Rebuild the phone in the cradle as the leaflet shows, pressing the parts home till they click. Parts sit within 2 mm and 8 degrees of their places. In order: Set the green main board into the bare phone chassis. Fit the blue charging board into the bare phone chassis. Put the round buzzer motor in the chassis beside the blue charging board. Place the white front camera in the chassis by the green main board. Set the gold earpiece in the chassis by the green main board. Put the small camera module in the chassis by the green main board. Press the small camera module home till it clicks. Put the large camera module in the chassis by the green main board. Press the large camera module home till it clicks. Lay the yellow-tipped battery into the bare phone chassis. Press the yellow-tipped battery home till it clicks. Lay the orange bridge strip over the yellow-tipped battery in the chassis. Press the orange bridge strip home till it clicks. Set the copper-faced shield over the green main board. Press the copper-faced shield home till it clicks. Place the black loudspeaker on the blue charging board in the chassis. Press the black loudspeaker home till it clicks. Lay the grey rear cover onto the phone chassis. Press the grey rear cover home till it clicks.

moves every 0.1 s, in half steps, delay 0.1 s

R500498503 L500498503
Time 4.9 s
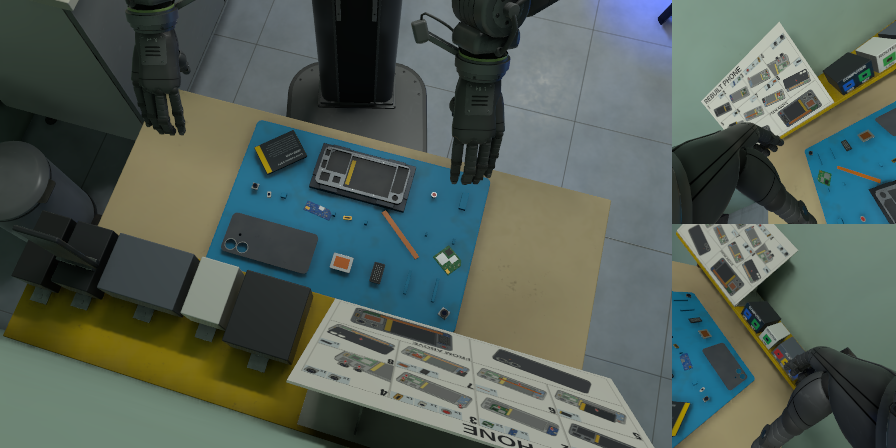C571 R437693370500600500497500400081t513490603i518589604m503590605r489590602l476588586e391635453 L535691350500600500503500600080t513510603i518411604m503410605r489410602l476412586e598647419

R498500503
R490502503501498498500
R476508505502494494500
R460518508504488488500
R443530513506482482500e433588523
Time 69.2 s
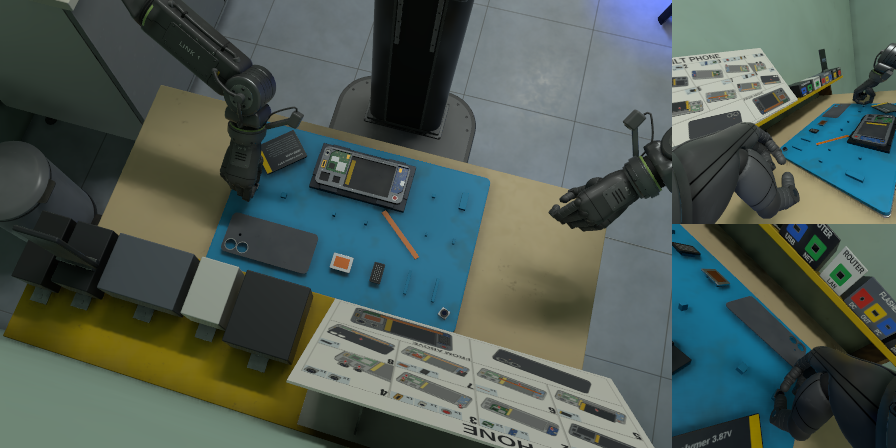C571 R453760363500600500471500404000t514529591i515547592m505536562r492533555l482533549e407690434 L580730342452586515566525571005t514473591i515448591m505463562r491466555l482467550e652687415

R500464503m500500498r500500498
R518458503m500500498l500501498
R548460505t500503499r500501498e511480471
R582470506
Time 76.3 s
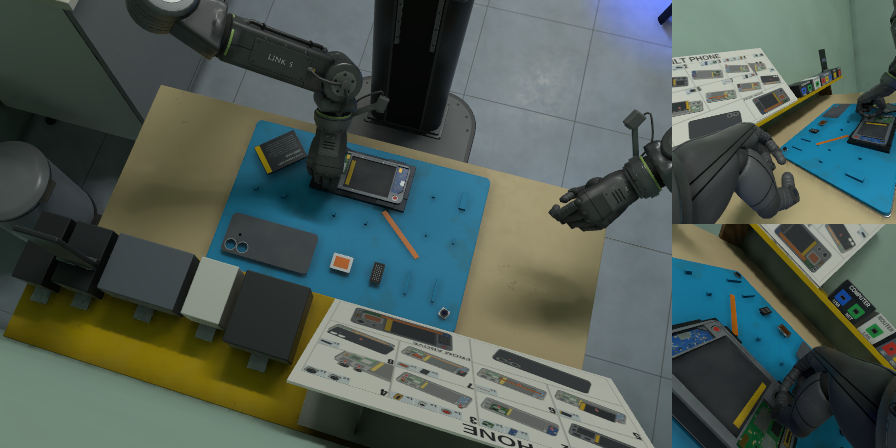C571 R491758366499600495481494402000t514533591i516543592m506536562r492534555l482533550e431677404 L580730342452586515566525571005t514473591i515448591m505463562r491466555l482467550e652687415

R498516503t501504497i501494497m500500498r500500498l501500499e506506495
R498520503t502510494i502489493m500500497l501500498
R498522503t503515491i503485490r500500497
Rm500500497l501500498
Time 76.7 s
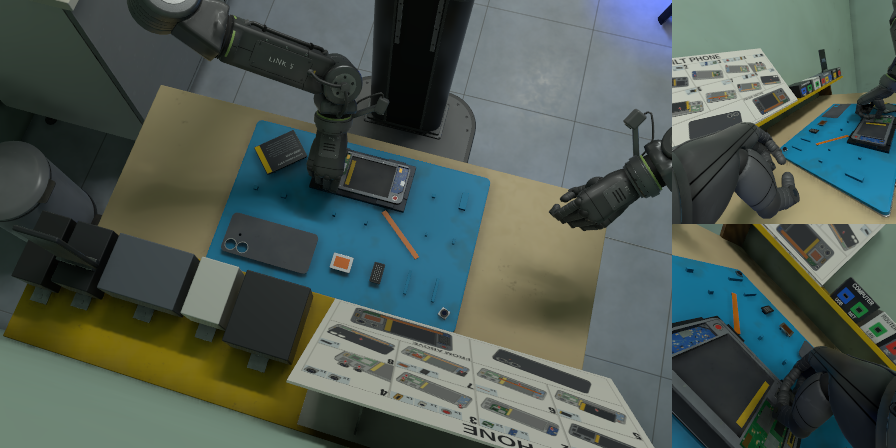C571 R491759366499600495481495402000t514534589i516543590m506536560r492534554l482533549e432678404 L580730342452586515566525571005t514473591i515448591m505463562r491466555l482467550e652686415

R498512503m500500497r500500498l500500498
R498502503r500500498
R498490503m500500497r500500498l500500498
R498480503r500500498
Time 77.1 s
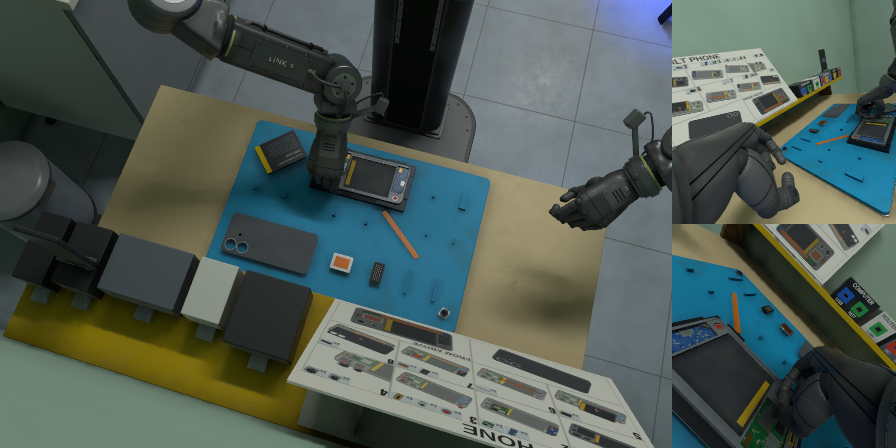C571 R491759366499600495481495402000t514534589i516542590m506536557r492534551l482533546e431678404 L580730342452586515566525571005t514473591i515448591m505463562r491466555l482467550e652686415

R498476503m500500497r500500498l501501498
Rt503516490i503486489m500501498r500501498l500501498
hold
Rm500501499r500501499l500501499
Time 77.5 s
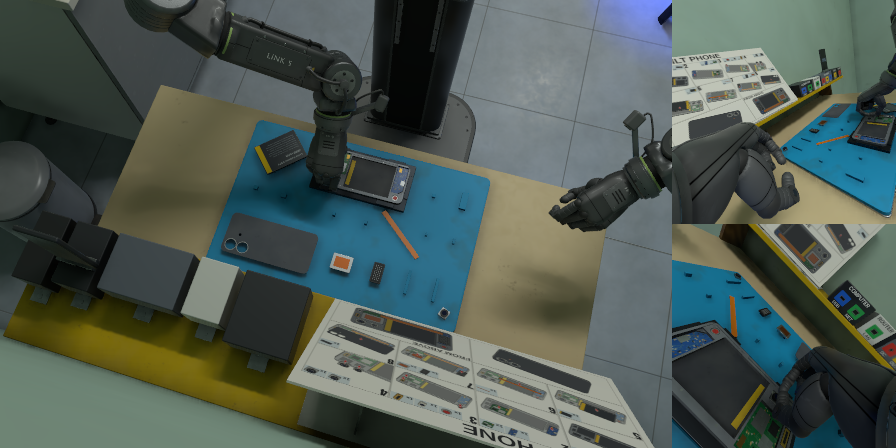C571 R491756366499600495481495402000t514534590i516542591m506537554r492534549l482534544e431676405 L580730342452586515566525571005t514473591i515448591m505463562r491466555l482467550e652686415

Rr500501499l500501499
hold
R498496503t503514491i503487491m500501499r500501498l500501499 L496500502t500503500i499497500
R499478504t502509494i502492494m500500498l500501498 L488504493502492494500
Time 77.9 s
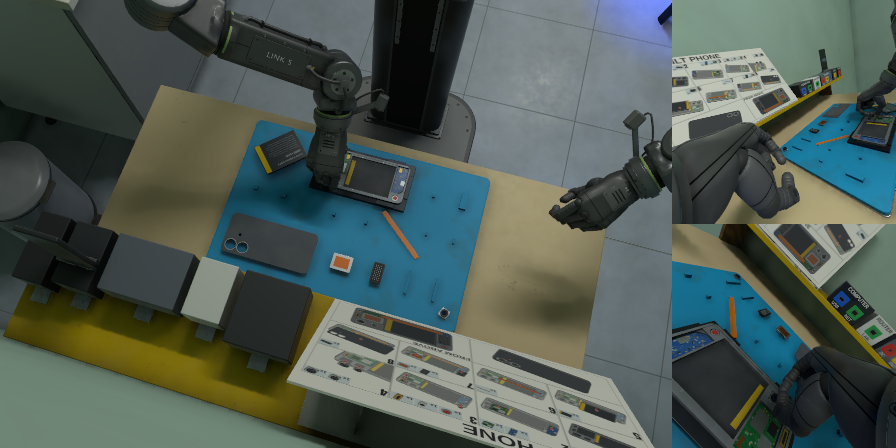C571 R491756366499600495481495402000t514534590i516542591m506538553r492535548l482535543e431676405 L580730342452586515566525571005t514473591i515448591m505463562r491466555l482467550e652686415

R495458504t501503498i501497498m500500498r500501498e492468511 L473512483507482488500
R474438508499496494500t501501499i501499499m500500499r499501499l500500499e463454540 L453522463511468478500
R447430518498490489500t501501499m500500503r499500502l500499502e432450576 L433530449514456471500i500499500
R410436531496484482500i500499499m500499504r500499503l501499503e388470629 L418534435515444466500
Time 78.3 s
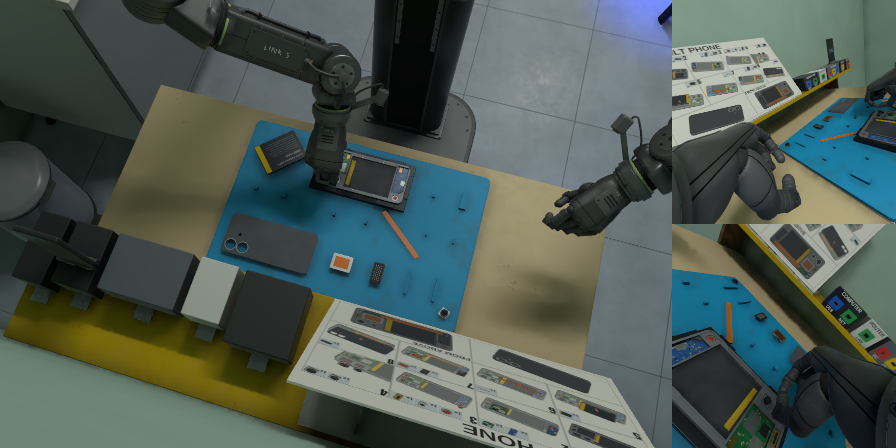C571 R490751367499600495482495402000t514534590i517542591m506538551r492536546l482536541e429672407 L577732339456589514561518577009t514476591i515446591m505463562r491466555l482467550e651686412

R382450543493478475500t500501499i500499499m500499505r500499504l501499504e364510683 L406538429513436465500
R366462548491476471500e367550723 L402538424510432463500
R362466550491474471500l500499502e395572743 L403540422506430462500e386472357
R361468552488474472500r500500501e434574739 L405540420503428462500e361480361
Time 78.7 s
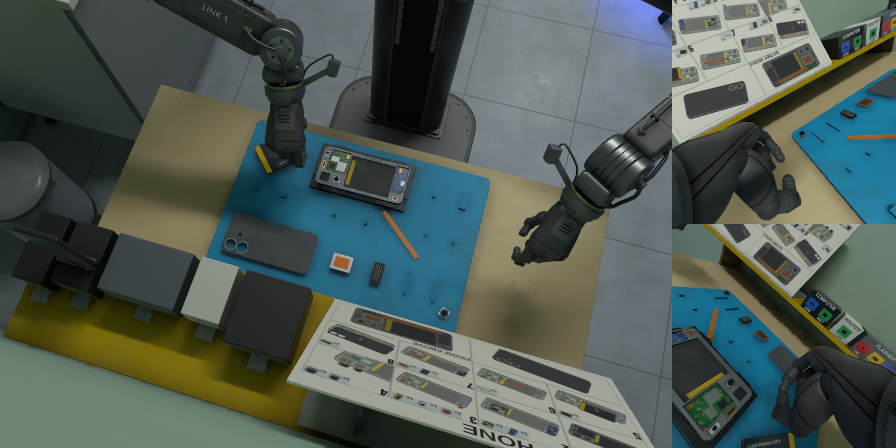C571 R474741372512599493492494401000t514533590i517543591m506537556r492535550l482534545e409671433 L563739328470595512535500594009t514476591i515445591m505463562r491466555l482467550e641683393

R360468549487474473500m500500501e470566721 L407540420499426464500e341488369
R360468549486476472500 L407542420496426465500
R360466546483476473500 L408544426495428466500
R365468545483478473500 L424554442494442474500
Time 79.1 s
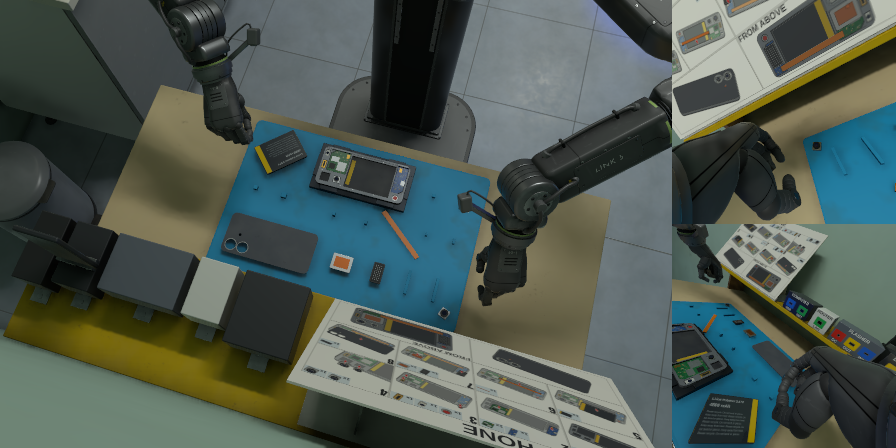C571 R451736379529595491505489401000t514533590i517543591m506537557r492535551l482534546e400682470 L549746314487599505495494600009t514476591i515445591m505463562r491466555l482467550e618680371

R376470541483478475500 L445560460494458481500
R404474536485482479500 L471556479494476488500
R434476526486486485500 L490544490
R465484517t501502499i500498499 L500528497497494498500e478514496
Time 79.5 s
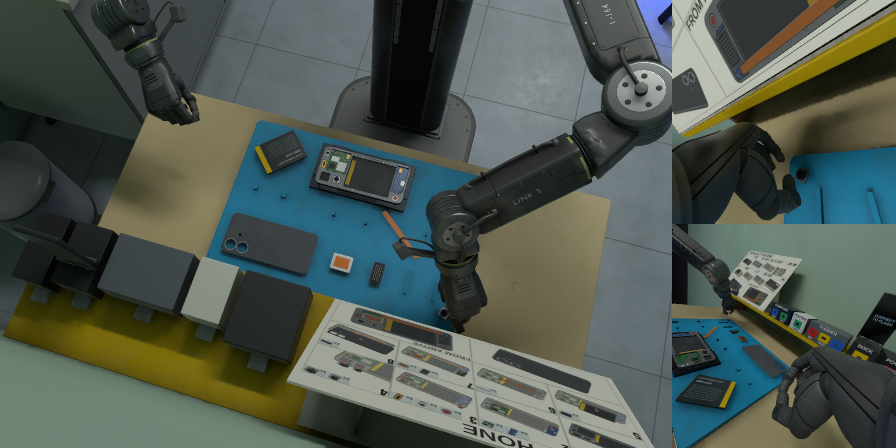C571 R430732386544589487514479403000t514533590i517543591m506537557r492535551l482534546e403688487 L538756305499600501467499594009t514476591i515445591m505463562r491466555l482467550e595685362

L504518501e487504498
hold
R502498501500498500500 L502502501500500500500
hold
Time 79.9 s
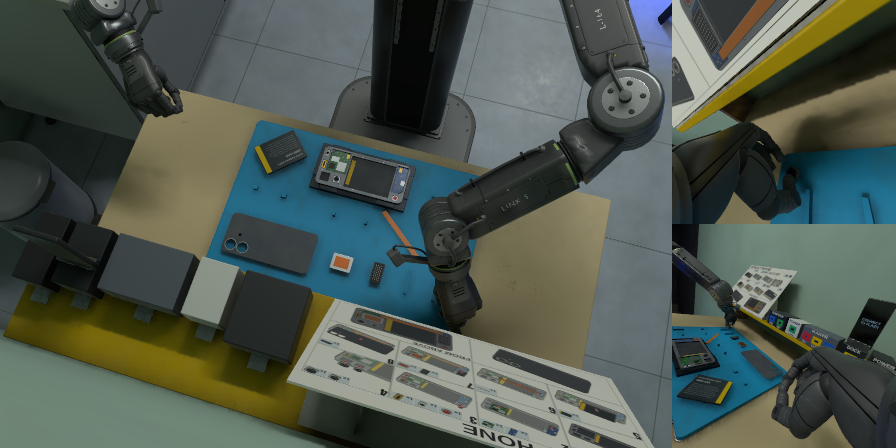C571 R425730388548587485516475405000t514533590i517542591m506537557r492535551l482534546e404689489 L538759305500600500465500594009t514476591i515445591m505463562r491466555l482467550e592687361

hold
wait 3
R504498501 L504498501
R507500500 L507498500
hold
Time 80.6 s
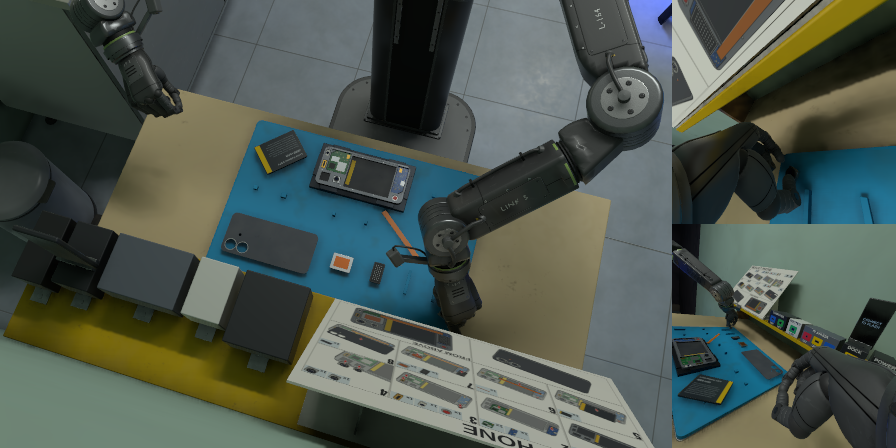C571 R425730387548587485517475405000t515533590i517542591m506537557r492535551l482534546e403688489 L538760305500600500465500594009t514476591i515445591m505463562r491466555l482467550e592687361

hold
hold
hold
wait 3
L500508503
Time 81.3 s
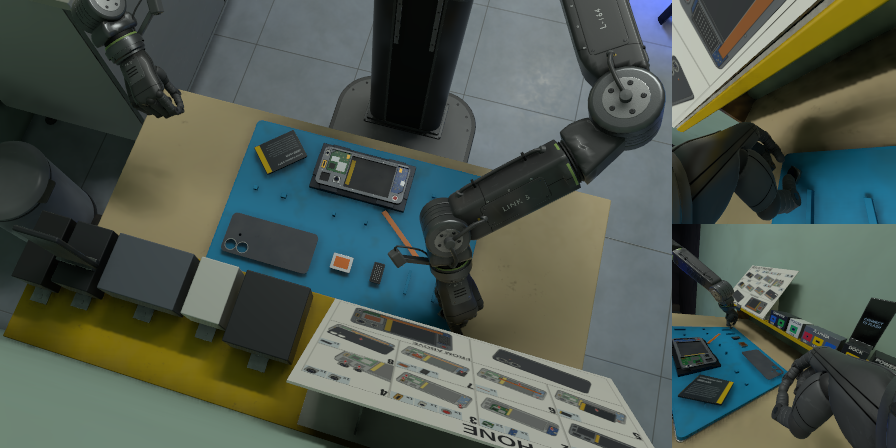C571 R426730387548587486517475405000t515533590i517542591m506537557r492535551l482534546e403688489 L538760304500600500465500594009t514476591i515445591m505463562r491466555l482467550e593687361

L500516503
R502498501 L500518503
hold
hold
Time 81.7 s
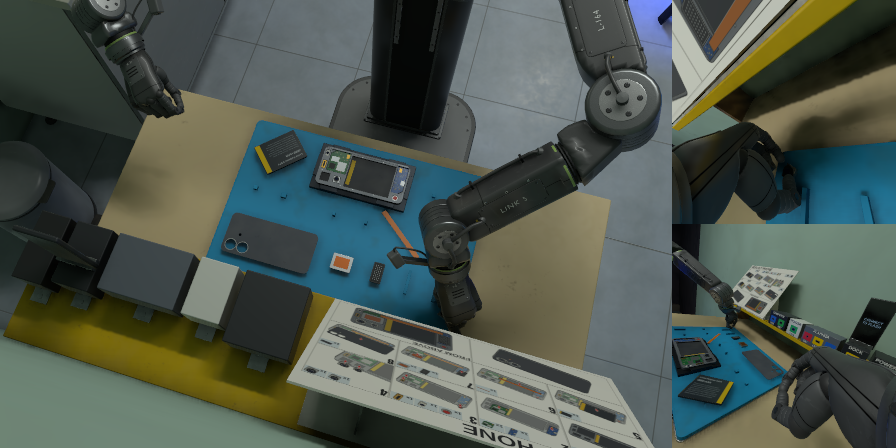C571 R426730387548587486517475405000t515533590i517542591m506537557r492535551l482534546e403688489 L538762305500600500465500594009t514476591i515445591m505463562r491466555l482467550e592688361

hold
L503498502
hold
Lt500495500i500505500
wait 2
Li500505500
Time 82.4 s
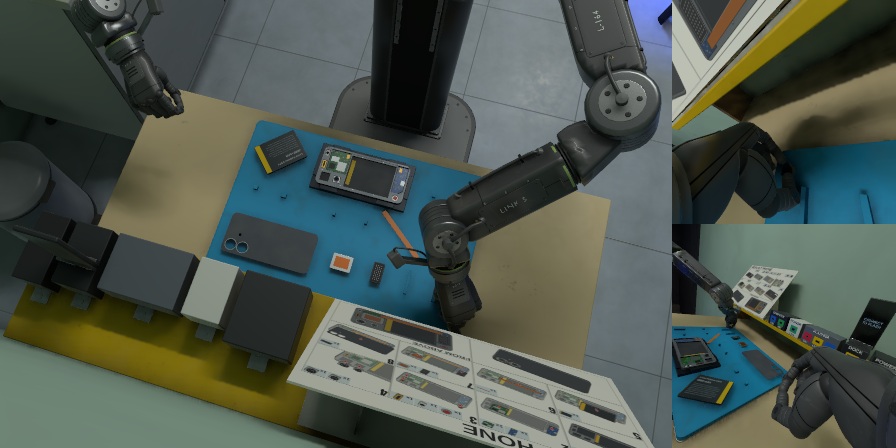C571 R426730387548587486517475405000t515533590i517542591m506537557r492535551l482534546e403688489 L538762305500600500465500594005t514473591i515448592m505463562r491466555l482467550e592688361

Li500505500
Lt500503499i500501499
Lt500501498i500501498m500501499r500500498l501500499
Lm500500497l501500498
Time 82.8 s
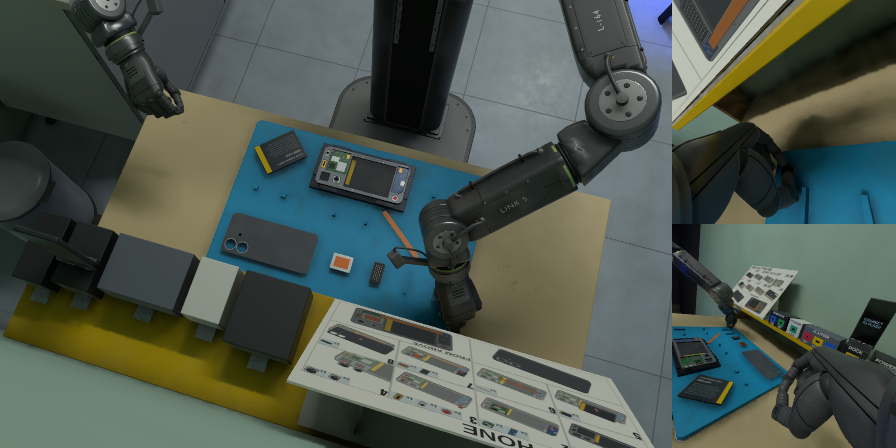C571 R426730387548587485517475405000t515533590i517542591m506537557r492535551l482534546e403688489 L538762305500600500465500594003t514473591i515451592m505463562r491466555l482467550e592688361

L502496501t501497499i501503499r500500497
L502488501m500500497l500500498
L502476501
L503462502r500499498l500499499
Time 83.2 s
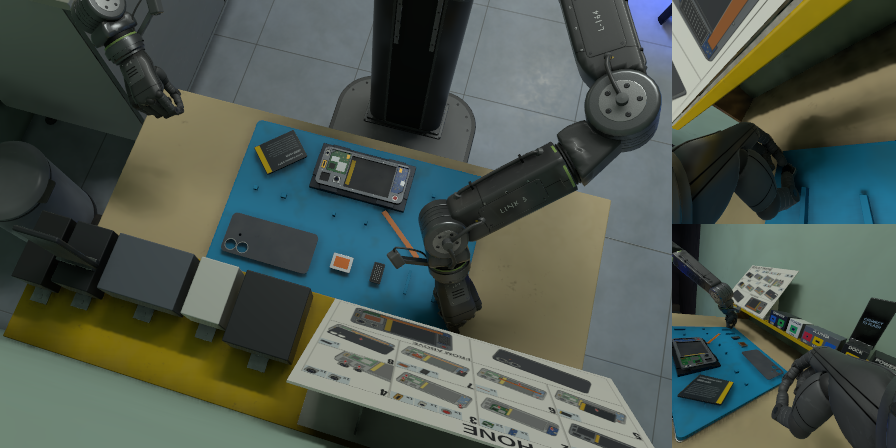C571 R426730387548587486517475405000t515533590i517542591m506537557r492535551l482534546e403688489 L538762305500600500465500594003t515473590i516451591m505463559r491467553l482467548e592688361

L495450511500506500500t500497499i500503499m500500499l500499499
Re498498496 L479442529500516500500e509462501
Re500506497 L457450555500528500500e503452500
L439468580500542500500e493456500
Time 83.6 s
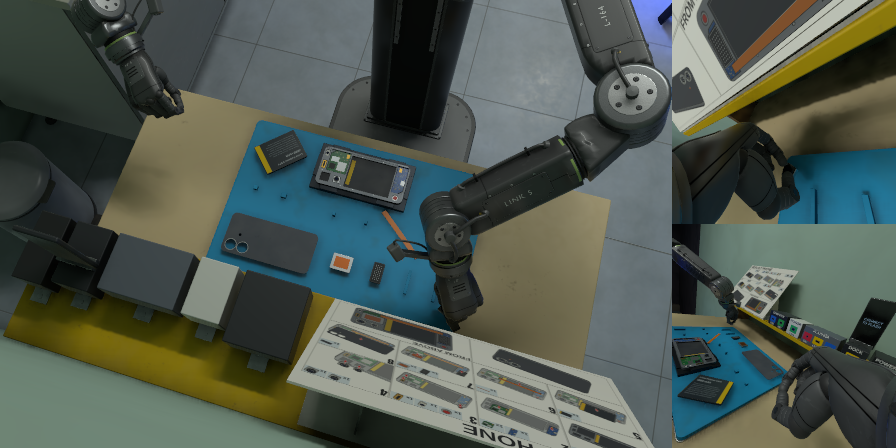C571 R426730387548587486517475405000t515533590i517542591m506537557r492535551l482534546e403688489 L537755306500600500468500595003t515473590i516452591m506463558r492466551l482466547e594684361

L425486596502550501500e488472499
L419496604502554501500e484484498
L417498607502556501500e475492497
L417500607500556500500e471494496
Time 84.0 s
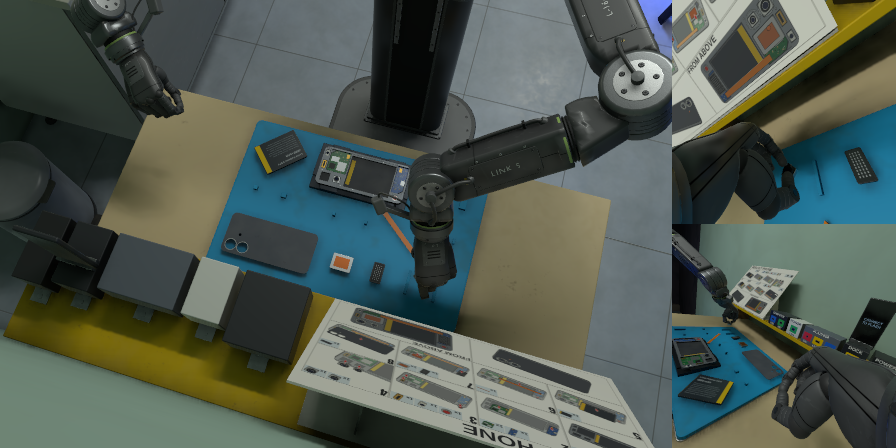C571 R425730387548587485517475405000t515533590i517542591m506537557r492535551l482534546e403689489 L525751320500600499493500600003t515473590i515452592m506463558r492466551l482466546e593678361

L417500607500556500500e466494495
L415500609502556501500
L417498607502556501500
L417500607502556501500
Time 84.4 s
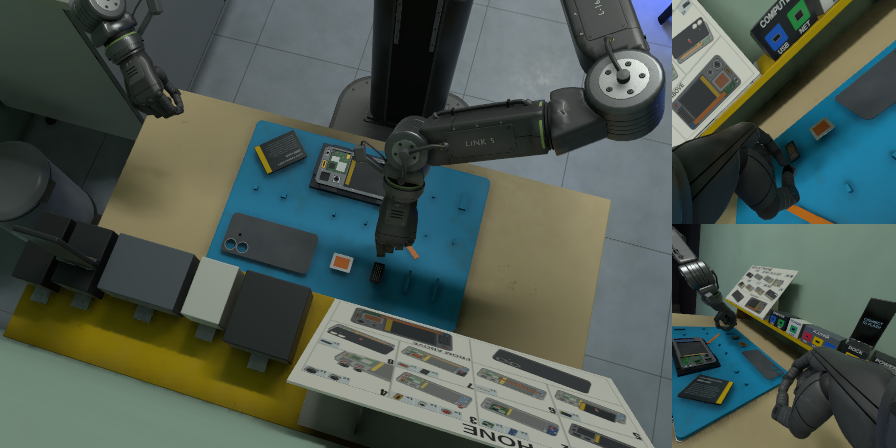C571 R425730387548587486517475405000t515533590i517542591m506537557r492535551l482534546e403689489 L511751337500600499524501597003t515473590i515452592m506463558r492466551l482466546e587677361

L417500607500556500500
L417500607502556501500
L421504601502554501500
L431512588502546501500
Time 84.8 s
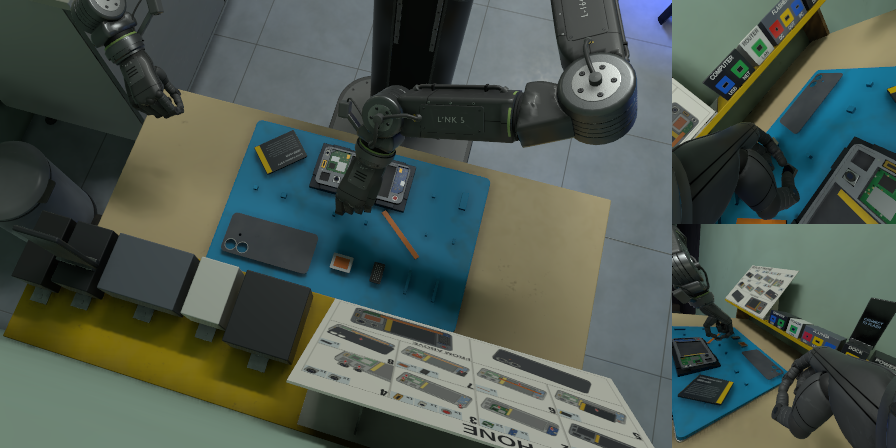C571 R426730387548587486517475405000t515533590i517542591m506537557r492535551l482534546e403689489 L496751355500600500554500584003t515473590i515452592m506463558r492466551l482466546e579678360

L449522567500534500500
L471530540500522500500
L489528519
L500520507
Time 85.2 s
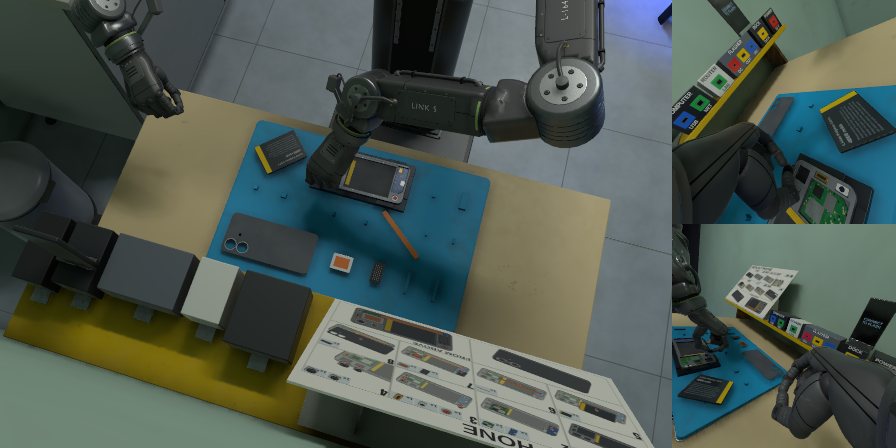C571 R425730387548587486517475405000t515533590i517542591m506537557r492535551l482534546e403689489 L486754367501600500571500570003t515473590i515452592m506463558r492466551l482466546e570681360

L503512502
L502504501
hold
hold
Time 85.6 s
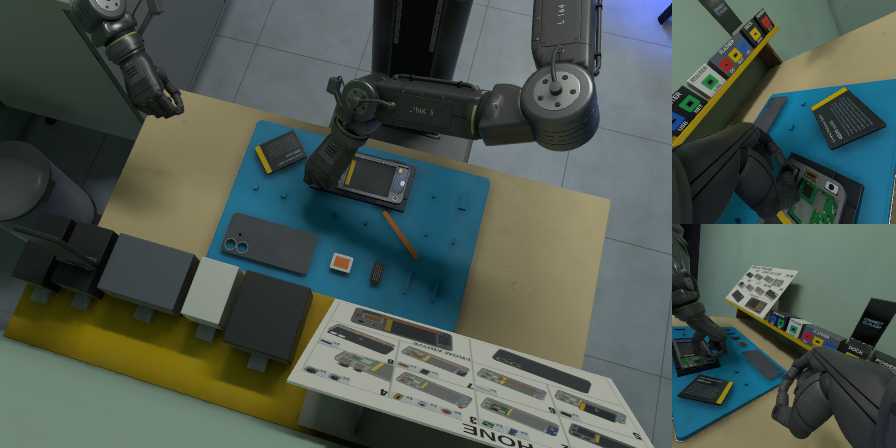C571 R426730387548587486517475405000t515533590i517542591m506537557r492535551l482534546e403689489 L486757367500600500573500569003t515473590i515452592m506463558r492466551l482466546e570683360

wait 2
L504500501500496503500
L503502500499490504500
L503504500496488505500
L503508500498490503500
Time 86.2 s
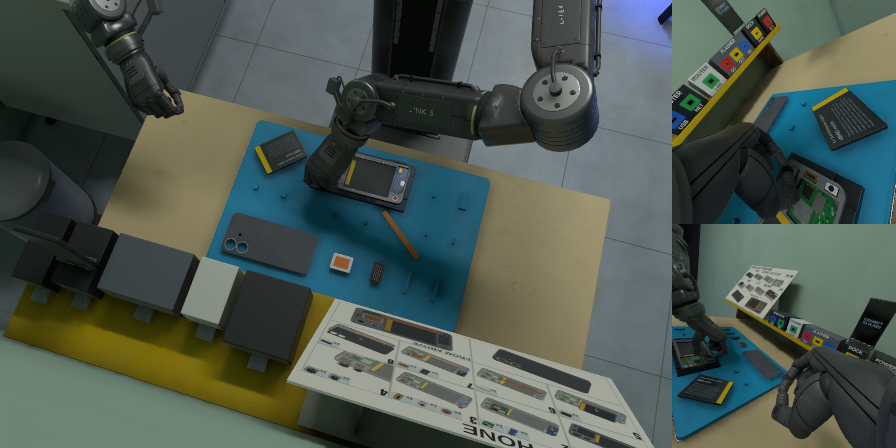C571 R425730387548587486517475405000t515533590i517542591m506537557r492535551l482534546e403689489 L486757367499600500571500570003t515473590i515452592m506463558r492466551l482466546e570684360

L502508501498494503500
L502508501
hold
hold
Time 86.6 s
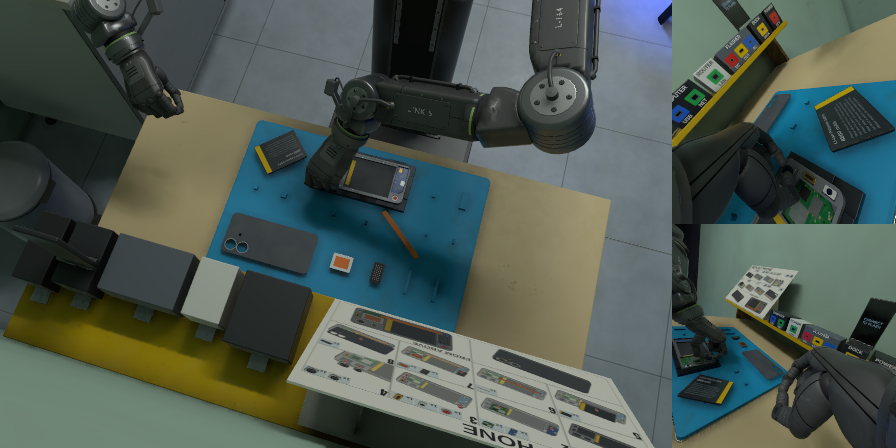C571 R425730387548587486517475405000t515533590i517542591m506537557r492535551l482534546e403689489 L486758367497600499568503573003t515473590i515452592m506463558r492466551l482466546e569686360

hold
hold
hold
Lt500499499i500501499
